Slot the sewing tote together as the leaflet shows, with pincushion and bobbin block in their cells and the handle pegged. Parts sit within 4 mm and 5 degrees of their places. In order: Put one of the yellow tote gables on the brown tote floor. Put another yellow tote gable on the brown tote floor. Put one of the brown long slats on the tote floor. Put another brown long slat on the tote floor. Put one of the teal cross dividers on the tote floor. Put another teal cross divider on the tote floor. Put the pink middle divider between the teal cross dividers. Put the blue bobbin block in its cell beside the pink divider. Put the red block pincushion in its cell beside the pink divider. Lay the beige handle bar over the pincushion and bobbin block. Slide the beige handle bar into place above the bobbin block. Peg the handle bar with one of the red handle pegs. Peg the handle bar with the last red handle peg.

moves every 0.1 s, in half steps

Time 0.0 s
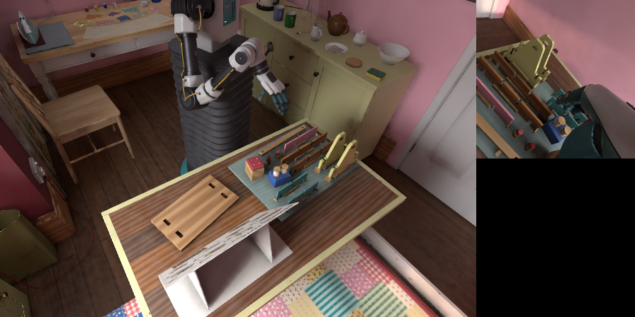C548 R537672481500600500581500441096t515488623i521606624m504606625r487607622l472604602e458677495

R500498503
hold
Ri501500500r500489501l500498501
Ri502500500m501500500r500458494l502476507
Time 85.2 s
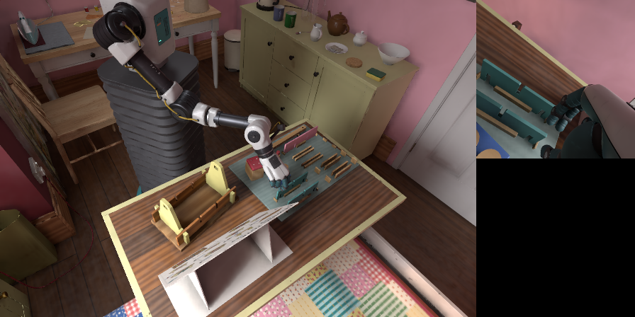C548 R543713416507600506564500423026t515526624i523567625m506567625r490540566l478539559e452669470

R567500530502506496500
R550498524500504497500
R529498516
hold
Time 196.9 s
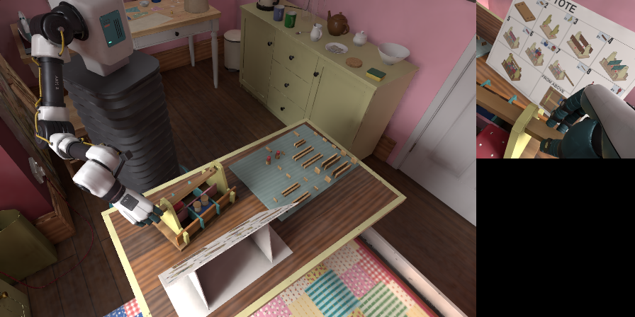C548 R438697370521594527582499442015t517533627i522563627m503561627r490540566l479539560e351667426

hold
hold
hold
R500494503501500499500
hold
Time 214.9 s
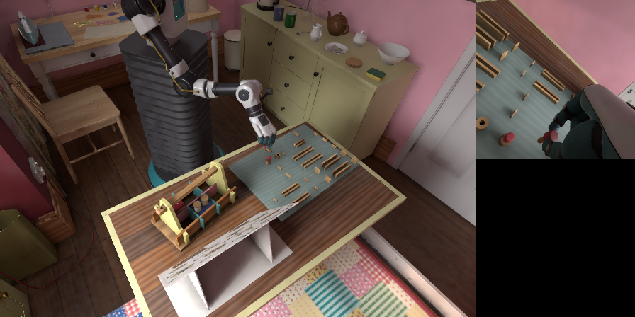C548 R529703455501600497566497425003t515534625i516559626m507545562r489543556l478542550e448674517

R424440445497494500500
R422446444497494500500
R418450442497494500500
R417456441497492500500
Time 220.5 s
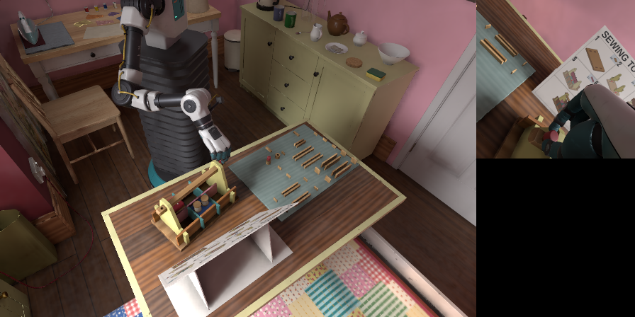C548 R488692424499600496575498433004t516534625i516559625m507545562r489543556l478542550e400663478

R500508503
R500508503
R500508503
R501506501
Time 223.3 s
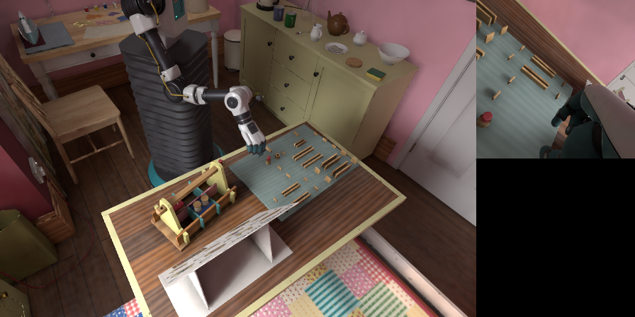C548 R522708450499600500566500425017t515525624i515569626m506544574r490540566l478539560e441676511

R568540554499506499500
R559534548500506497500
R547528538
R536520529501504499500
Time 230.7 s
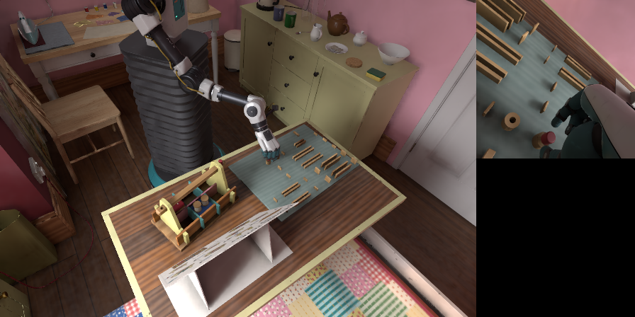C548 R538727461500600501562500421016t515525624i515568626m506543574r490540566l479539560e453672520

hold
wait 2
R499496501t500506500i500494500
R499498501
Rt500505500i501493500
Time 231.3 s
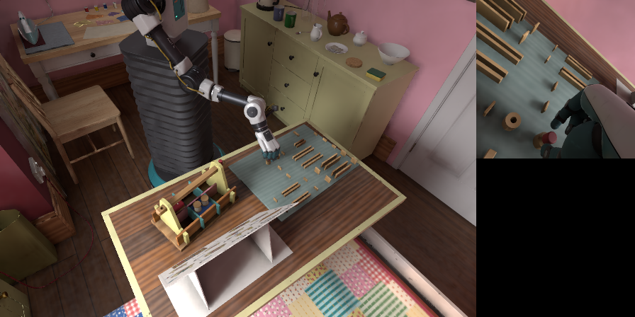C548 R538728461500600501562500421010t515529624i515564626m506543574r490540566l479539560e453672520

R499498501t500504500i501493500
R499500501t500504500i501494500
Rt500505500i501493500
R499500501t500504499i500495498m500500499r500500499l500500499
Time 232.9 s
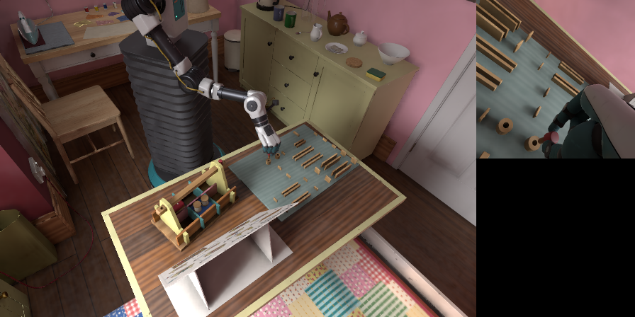C548 R538719461500600500562500421003t515533624i516558625m507544564r490541557l479541552e453672520

Rm500501499r500501499l500501499
hold
hold
R497464500
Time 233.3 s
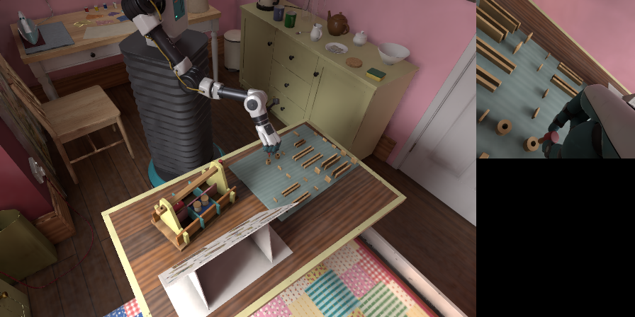C548 R538719461500600501562500421004t515533624i516558625m507545563r490542556l478542551e453672520

R489432494
R472410474499498499500
R452414452499496501500
R438418435499496501500
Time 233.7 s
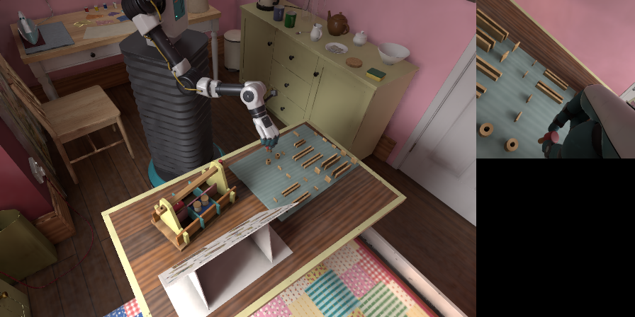C548 R534706457501600500562500422004t515533624i516558625m507545563r490542556l478542551e451673516

R434424430499496501500
R431426430499496501500
R431426430499496501500
R430426429499494501500
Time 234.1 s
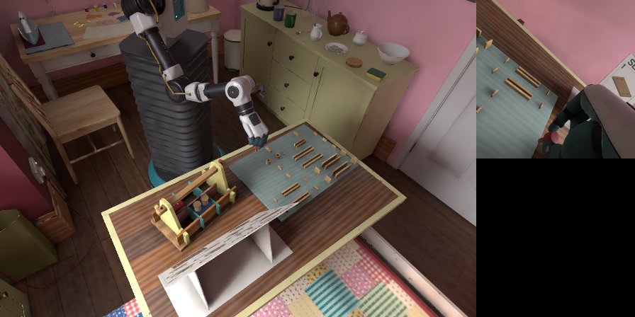C548 R520690441500600498565499424004t515533624i516558625m507545563r490542556l478542551e442672501

R430430429
R426438424499496501500
R423450421499496501500
R419466417499494501500
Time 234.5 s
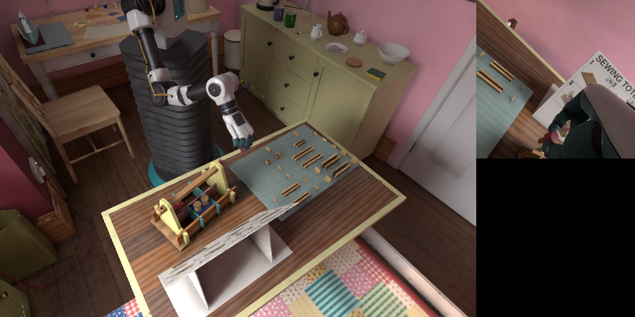C548 R505679426499600498567499426004t515533624i516558625m507545563r490542556l478542551e429666484

R416478414
R416486414499496501500
R416492417497496500500
R415496415497496500500
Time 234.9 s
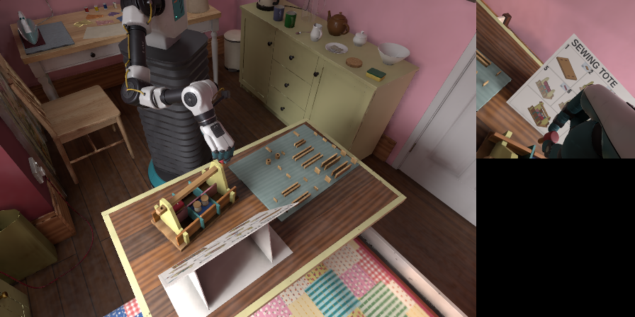C548 R489676408498600497570499428004t515533624i516558625m507545563r490542556l478542551e409654470

R415496415497496500500
R413494414499496501500
R415496415499496501500
R413496417
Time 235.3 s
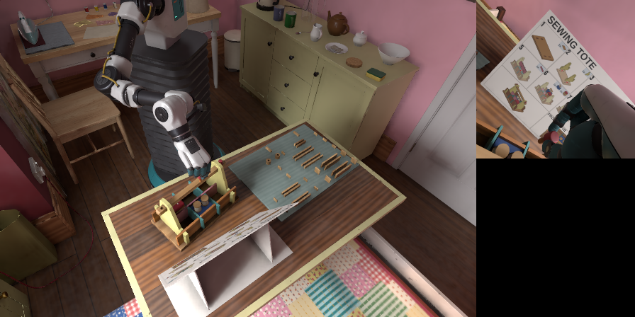C548 R471676391497600496572499430004t515533624i516558625m507545563r490542556l478542551e395640462

R410498420497498500500
R407500428
R406506435
R415518456
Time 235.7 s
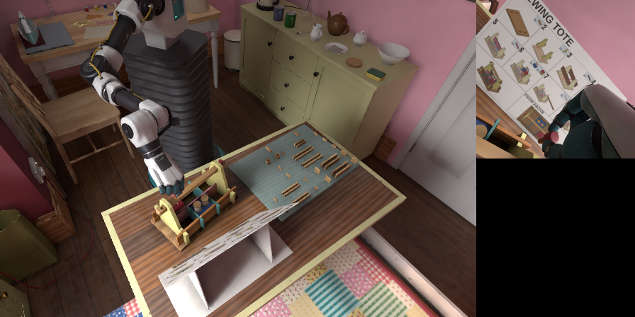C548 R453677375497600495573498431004t515533624i516558625m507545563r490542556l478542551e389629460

R430532481
R455540504
R475534518
R492520518
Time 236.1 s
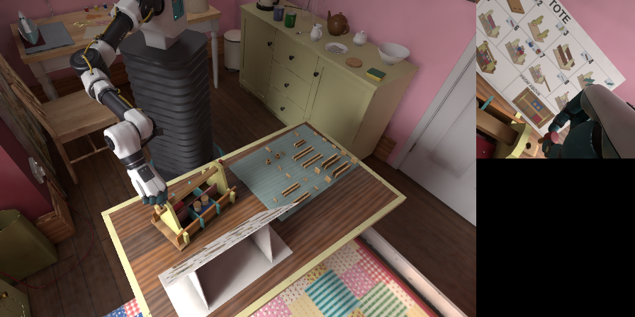C548 R443685373498600495572498431004t515533624i516558625m507545563r490542556l478542551e384623459

hold
hold
R498496507
R497496506500498500500
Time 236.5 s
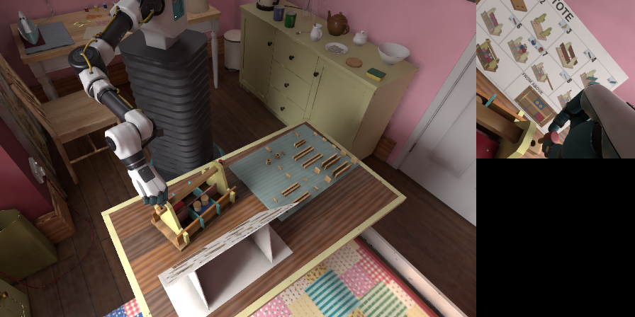C548 R443686374498600495572498431004t515533624i516558625m507545563r490542556l478542551e383622459

Rt503511497r499501499
hold
hold
hold
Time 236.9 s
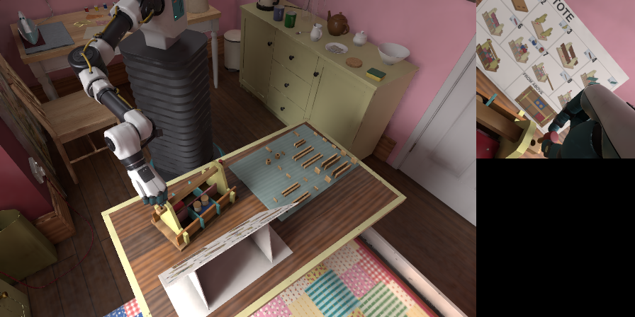C548 R443686374498600495573498432004t516533624i516558625m507545563r490543556l478542551e383622459

R498496507
R500496511
hold
hold
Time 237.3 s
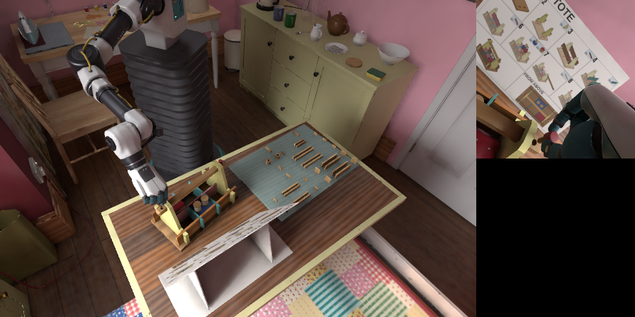C548 R443686374498600495573498432004t516533624i516558625m507545563r490543556l478542551e382621459

hold
R500500508
R500506511497500500500
R498506510
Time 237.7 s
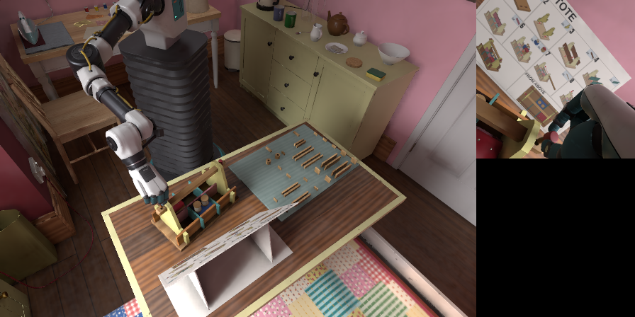C548 R443687375498600494573498432004t517533624i516558625m507545563r490543556l478542551e382620459

hold
Rt500511497
hold
hold
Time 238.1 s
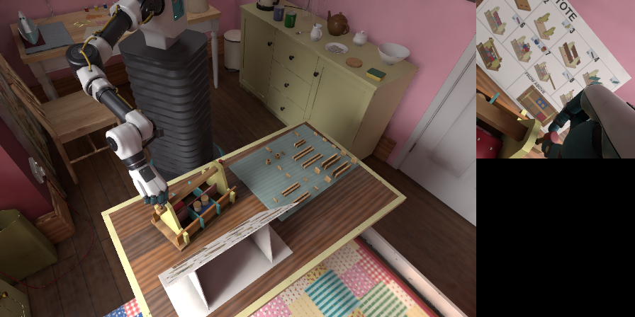C548 R443688375498600493573497432004t516532624i516558625m507545563r490543556l478542551e382620459

R500496506
R500498506
R500500506501500501500
R500504506
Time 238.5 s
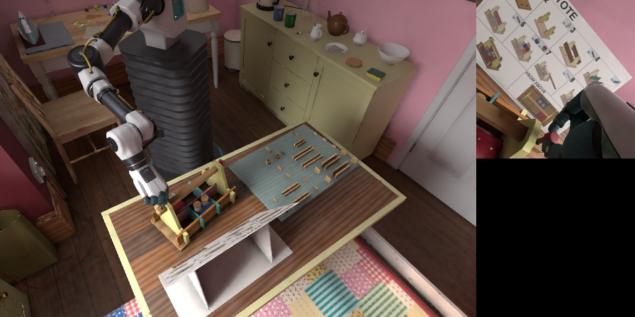C548 R443688375497600494573498432004t516532624i516558625m507545563r490543556l478542551e382622460

R500506506
R498506507
R498506507
R498508504
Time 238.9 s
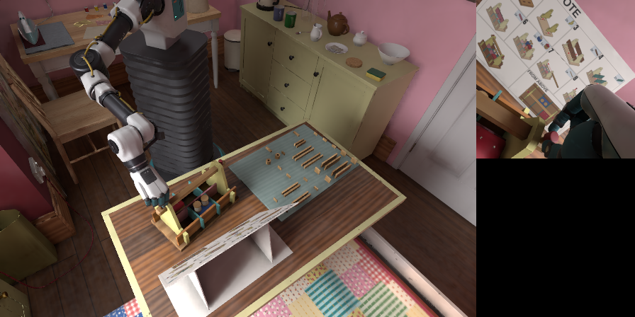C548 R443690375497600494573498432004t516532624i516558625m507545563r490543556l478542551e383625460

R498506504
R498508504
R498506504
R500506506
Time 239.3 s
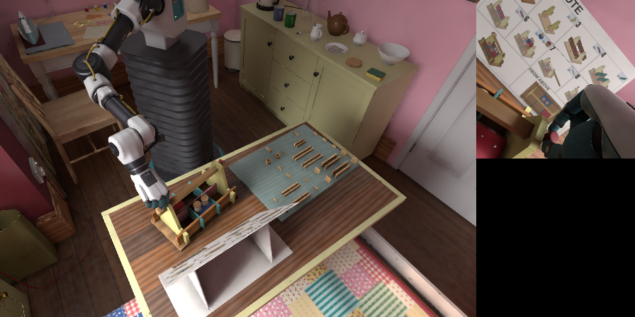C548 R443693375497600494573498432004t516532624i516558625m507545563r490543556l478542551e384629461

R500506506
R500506506
R498504504
hold
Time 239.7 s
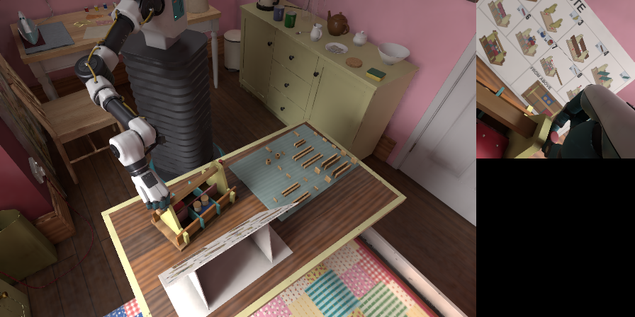C548 R443694375497600494573498432004t516532624i516558625m507545563r490543556l478542551e384631461

hold
R500496506
hold
Rt501509498i501492498
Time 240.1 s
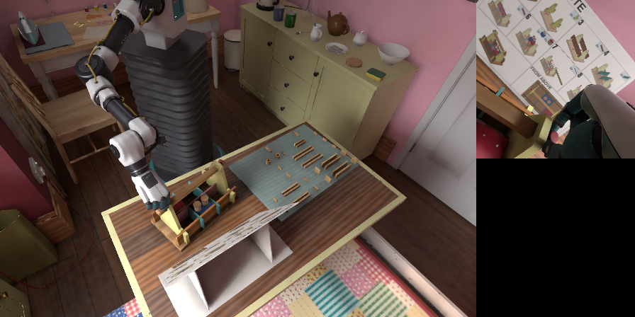C548 R443695375497600494573498432004t515532624i516558625m507545563r490543556l478542551e384631461

Rt500503499i500497499
R498494504t500499500i500501500
R498492504t500497500i500503500
R498488504t500495500i500505500
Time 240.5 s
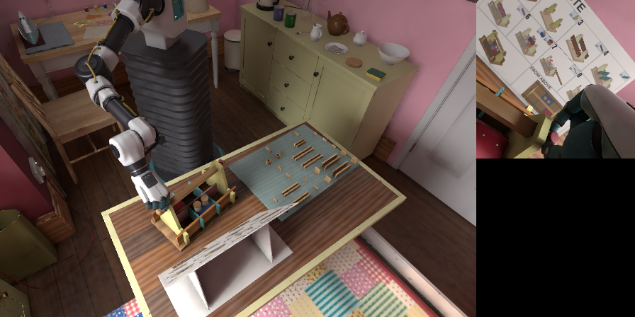C548 R443694375497600494573498432007t515531624i516560626m507545563r490543556l478542551e384631461

R497464500t500484500i499518499m500500502r500498504l500498504
R492438494t500484500i499519500m500499507r500499503l500499503
R484414480m500500506r500498506l501498506
R474408470m500500506r500499504l501499504
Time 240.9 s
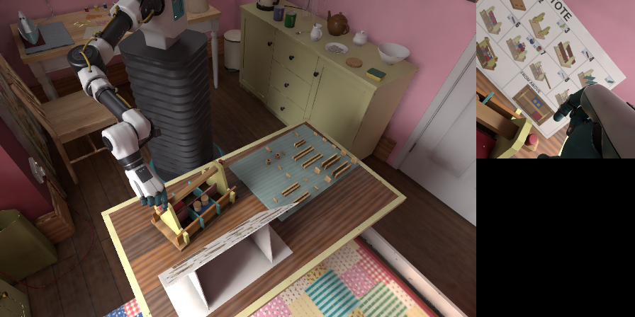C548 R442685373497600494573498432032t515515624i515579626m507544569r490541560l478540555e383621459

R471410464m500500505l501499504
R473422468r500500502
R478440477r500500502
R484454483r500500502l500500501
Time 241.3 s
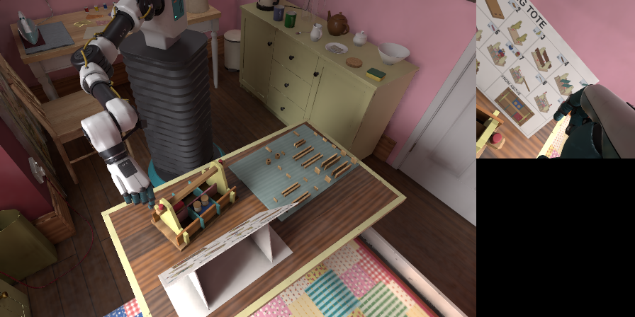C548 R436669364497600494573498432034t515513624i515580626m507544574r490540564l479539559e387620458

R492474494r500500502
hold
hold
hold
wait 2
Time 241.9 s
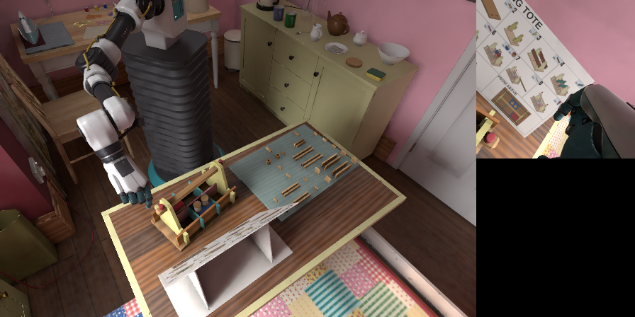C548 R436667363497600494573498432034t515513624i515580626m507544574r490540566l478539559e390622457

R500496508
hold
hold
hold
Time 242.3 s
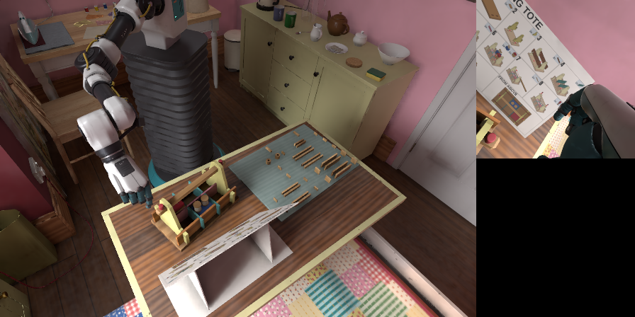C548 R436667363497600494573498432034t515513624i515580626m507544574r490540566l478539559e390622457

hold
hold
hold
hold
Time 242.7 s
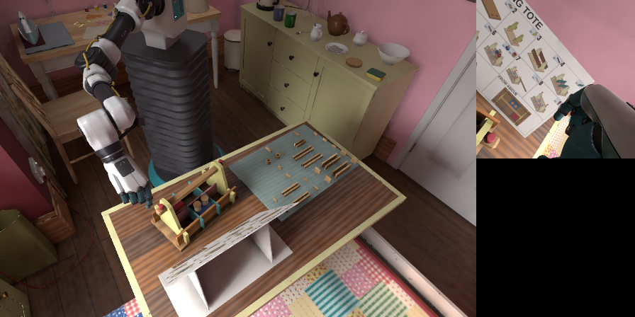C548 R436667363497600494573498432034t515513624i515580626m507544574r490540566l478539559e390622457

hold
hold
hold
hold
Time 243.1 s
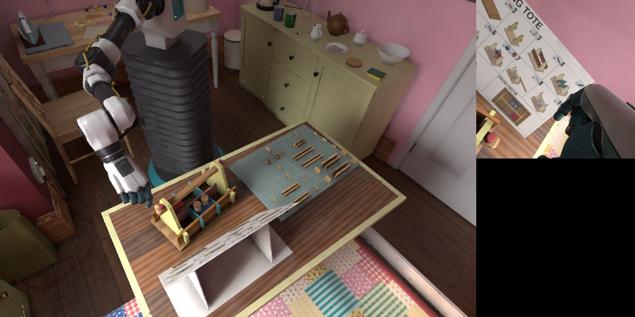C548 R436667363497600494573498432034t515513624i515580626m507544574r490540566l478539559e390622457

done
